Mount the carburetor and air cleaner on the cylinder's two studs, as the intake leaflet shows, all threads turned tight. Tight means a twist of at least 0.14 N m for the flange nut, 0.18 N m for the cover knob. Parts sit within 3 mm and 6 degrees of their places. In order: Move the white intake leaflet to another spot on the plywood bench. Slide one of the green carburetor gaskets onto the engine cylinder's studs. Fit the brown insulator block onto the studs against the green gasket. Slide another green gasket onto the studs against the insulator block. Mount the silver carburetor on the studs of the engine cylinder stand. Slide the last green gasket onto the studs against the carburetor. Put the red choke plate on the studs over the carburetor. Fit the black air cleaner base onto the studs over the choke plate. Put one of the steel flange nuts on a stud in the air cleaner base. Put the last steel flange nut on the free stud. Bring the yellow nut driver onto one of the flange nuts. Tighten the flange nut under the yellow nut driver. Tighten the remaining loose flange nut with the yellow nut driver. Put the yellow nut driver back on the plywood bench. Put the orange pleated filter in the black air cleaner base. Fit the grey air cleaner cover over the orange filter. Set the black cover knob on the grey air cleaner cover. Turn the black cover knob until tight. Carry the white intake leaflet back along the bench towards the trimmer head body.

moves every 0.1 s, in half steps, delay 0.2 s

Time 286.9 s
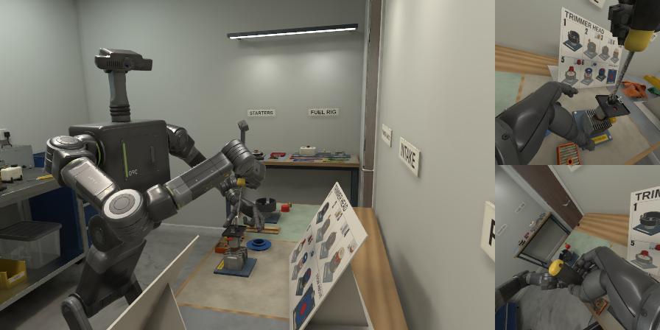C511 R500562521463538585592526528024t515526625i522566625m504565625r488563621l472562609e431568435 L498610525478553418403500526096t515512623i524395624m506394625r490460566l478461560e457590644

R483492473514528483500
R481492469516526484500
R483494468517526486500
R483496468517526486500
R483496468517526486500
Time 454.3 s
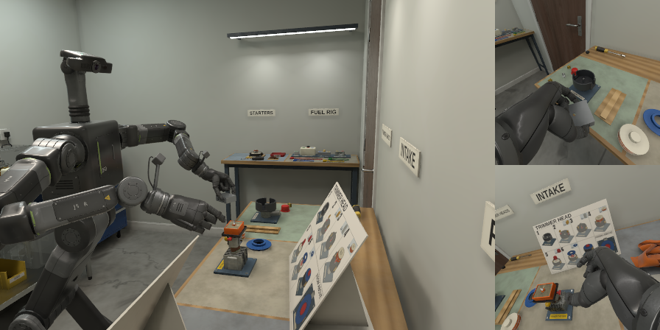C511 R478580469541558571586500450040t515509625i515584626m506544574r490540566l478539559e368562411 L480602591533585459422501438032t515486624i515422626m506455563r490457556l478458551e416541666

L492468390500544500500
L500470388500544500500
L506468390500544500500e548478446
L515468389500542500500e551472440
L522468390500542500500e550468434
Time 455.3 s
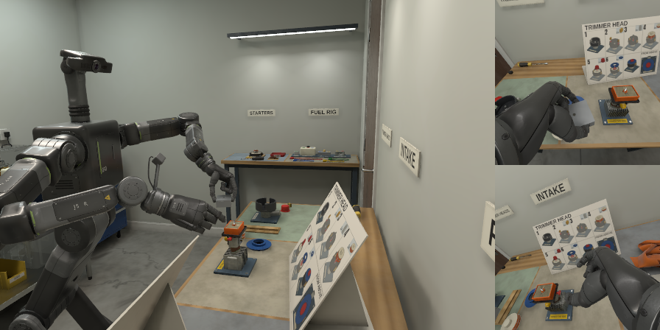C511 R479580468541558571586500450040t515509625i515584626m506544574r490540566l478539559e368562411 L484589537498585447400499503032t515486624i515422626m506455563r490457556l478458551e439530638

L549478407500528500500e530484408
L544484426500520500500e523496421
L535490444499514498500e517504436
L521498472e508500464
L509498491e504500482
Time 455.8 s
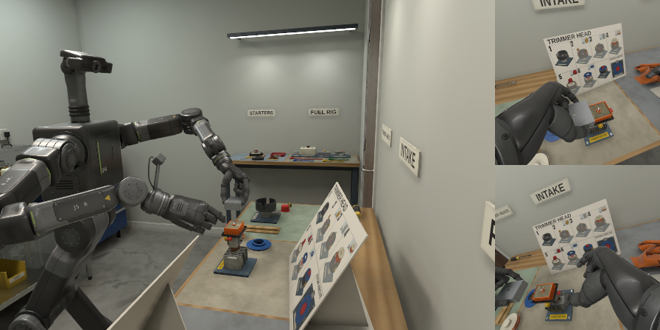C511 R479580468541558571586501450040t515509625i515584626m506544574r490540566l478539559e368562411 L494585516487585449403500525032t515486624i515422626m506455563r490457556l478458551e445526618

hold
hold
hold
hold
hold
L497498504
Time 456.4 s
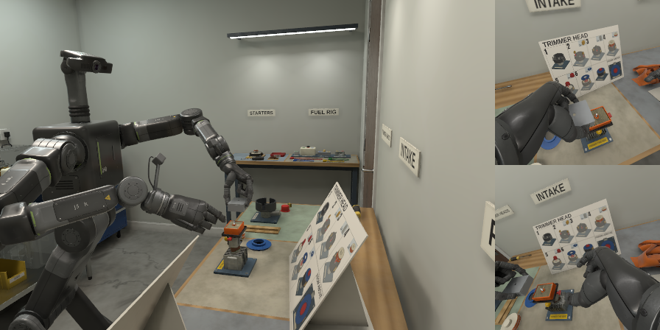C511 R479580468541558571586501450040t515509625i515584626m506544574r490540566l478539559e368562411 L496585514487585449403500526032t515486624i515422626m506455563r490457556l478458551e446526616

L498498505
hold
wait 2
L494502485
L489504467
L486508453
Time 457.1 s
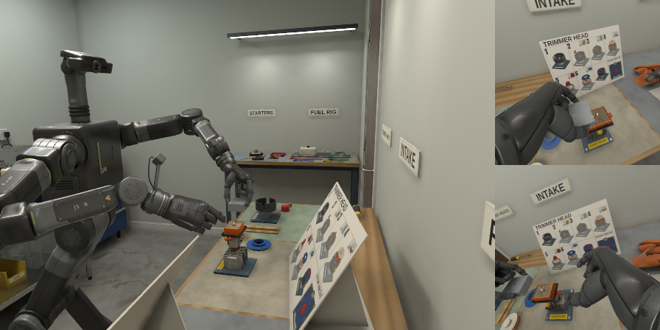C511 R479580469541558571586501450040t515509625i515584626m506544574r490540566l478539559e368562411 L495585513487585449403500526032t515486624i515422626m506455563r490457556l478458551e446527616

L486508453498500501500
L487508455
L487508459
L490506469e503500464
L494506481e502500474
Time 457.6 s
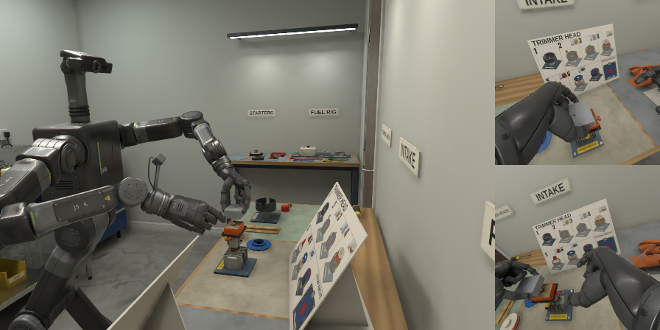C511 R479580468541558571586501450040t515509625i515584626m506544574r490540566l478539559e368562411 L493587503486585448403500526032t515486624i515422626m506455563r490457556l478458551e447529607

L495504491
hold
L498500501
hold
hold
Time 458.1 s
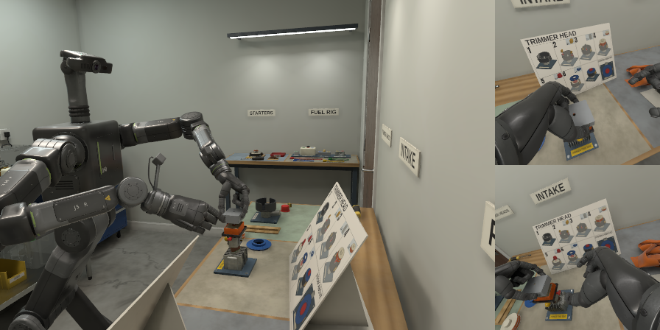C511 R479580469541558571586501450040t515509625i515584626m506544574r490540566l478539559e368562411 L492589500486585448403500526032t515486624i515422626m506455563r490457556l478458551e448530604

hold
L496498502
L496502502
L496506502502500499500
L496510502
L496510502
L497510504
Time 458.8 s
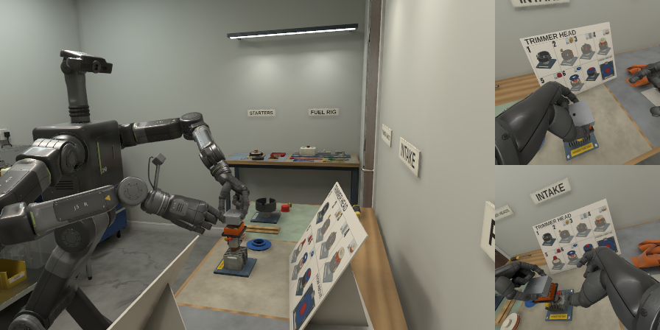C511 R479580468541558571586501450040t515509625i515584626m506544574r490540566l478539559e368562411 L492590500487585449403500526032t515486624i515422626m506455563r490457556l478458551e448530603

L499508503
L499508503
L498508501
L496508502
L496508502
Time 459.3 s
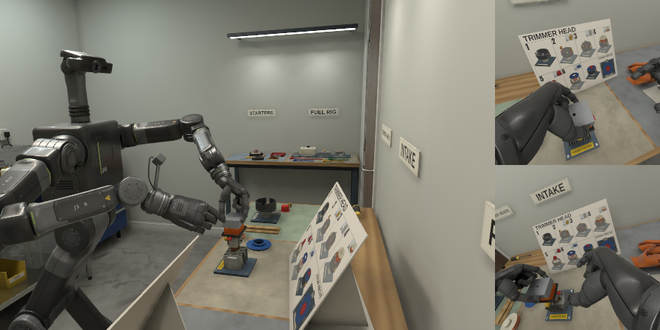C511 R479580468541558571586501450040t515509625i515584626m506544574r490540566l478539559e368562411 L492593500487585449403500526032t515486624i515422626m506455563r490457556l478458551e448532603

L497510504
L499510503
L499510503
L498508501
L496508502
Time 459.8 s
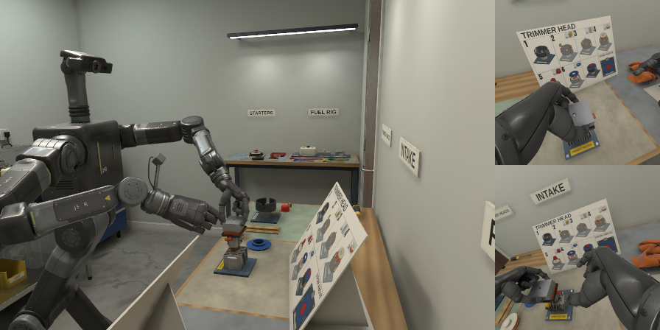C511 R479580468541558571586501450040t515509625i515584626m506544574r490540566l478539559e368562411 L492596500487585449403500526032t515486624i515422626m506455563r490457556l478458551e448534603

L496510502
L497508504
hold
L497498504
hold
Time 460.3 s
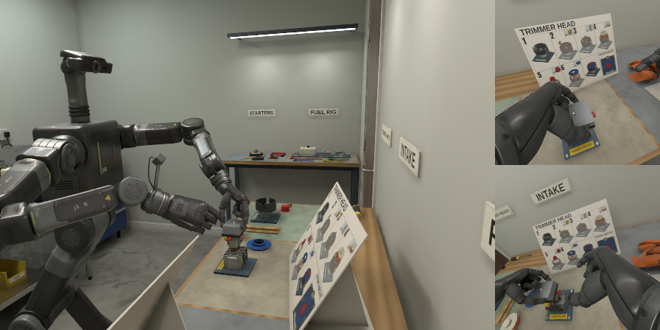C511 R479580468541558571586501450040t515509625i515584626m506544574r490540566l478539559e368562411 L492598500487585449403500526032t516486624i516422626m506455563r490457556l478458551e448536603

hold
L498498501
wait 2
Lt499492499i500507499
Lt500497500i500503500
Lt500501500i500499500
L499498503t500501500i500499500
Lt500502500i500498500
Lt500502500i500498500
Lt500505500i500494500m500500501r500500501l500500501
Lt500506500i500492500m500501506r500500503
Lm500502507r500501504l501502505
Lm500501507r500502507l500501503
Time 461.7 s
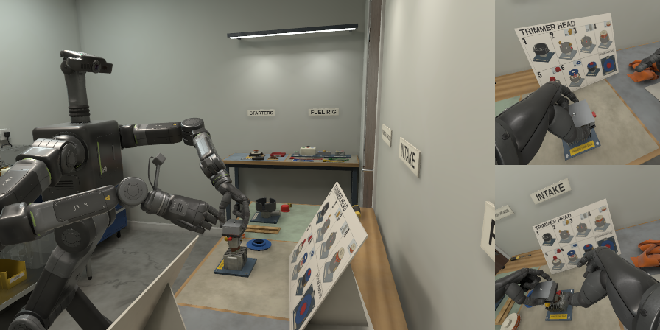C511 R479580468541558571586501450040t515509625i515584626m506544574r490540566l478539559e368562411 L492598500487585449403500526039t515491624i515417626m506456563r490457556l478458552e448536603

L497496504m500500506r500501504
L499488510r499499503l501502503
L500478516r500500502l501502503
L504460528498498501500r500500502l501501504
L504448541496498500500m500500501l500500502
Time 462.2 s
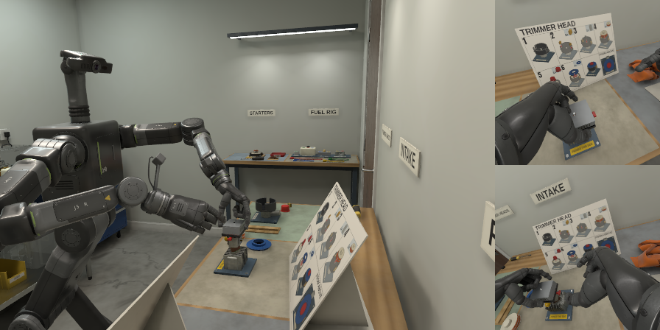C511 R479580468541558571586501450040t515509625i515584626m506544574r490540566l478539559e368562411 L492597501487585449403500526045t515494624i515412626m506457573r490458563l479461557e448535604

L506444570489492501500r500501501
L503454597483486502500r500501501e481484602
L501482618478480505500
L498514625473480505500r500500501
L496550618473480505500
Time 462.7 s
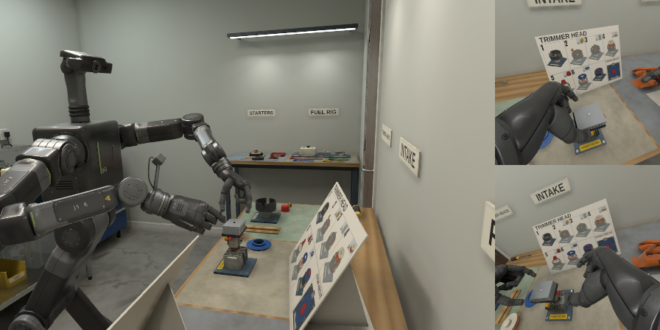C511 R479580468541557571586501450040t515509625i515584626m506544574r490540566l478539559e368563411 L494587515489581442402501519045t515494624i515412626m506457574r490460565l479461559e445531623

L497570611474480503500
L497582598478482501500
L497582586480484502500
L496558555e462558539
L498526526496496500500e482522517
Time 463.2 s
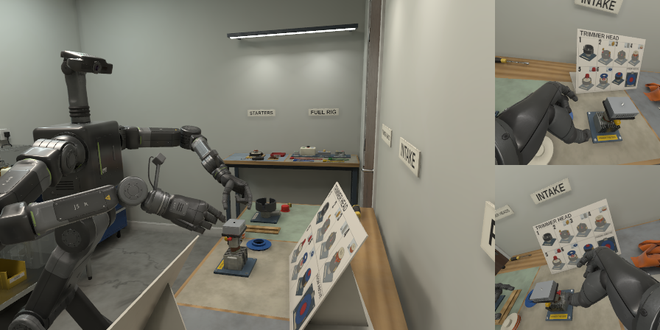C511 R479580469541558571586501450040t515509625i515584626m506544574r490540566l478539559e368562411 L494600540498567426400500503045t515494624i515412626m506457574r490459566l479461559e433554646

Le498502501
hold
hold
hold
hold
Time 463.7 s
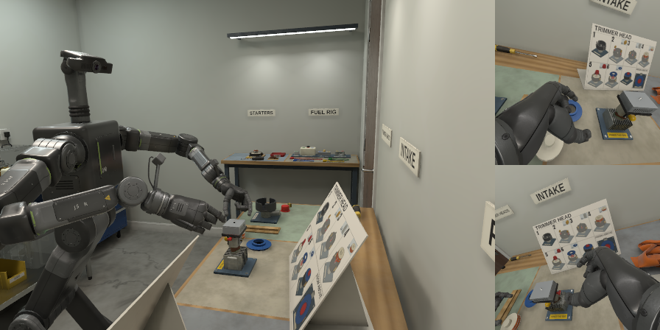C511 R479580468541557571586501450040t515509625i515584626m506544574r490540566l478539559e368562411 L494605545500565424400500500045t515494624i515412626m506457574r490459566l479461559e431556648

L498498501
hold
L498496501
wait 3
Li500499500
Lt500504501i502495501m500499510
